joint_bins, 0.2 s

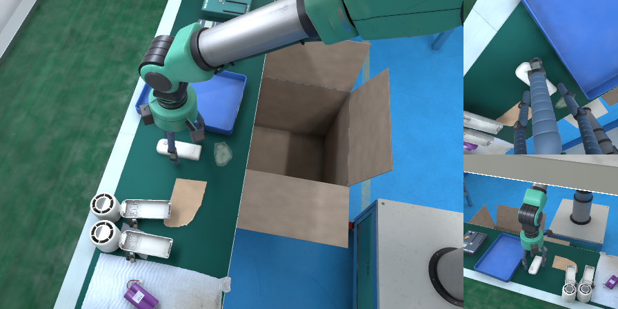R joints 6 55 26 47 0 52 -6, 956 -90 17, 0 0 -100, 0 -100 0, 84. Torso joints 145. Camera 785 333 825, 4 -46 -89, -98 -17 4

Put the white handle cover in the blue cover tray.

128 128 128 128 128 129 128 112 128
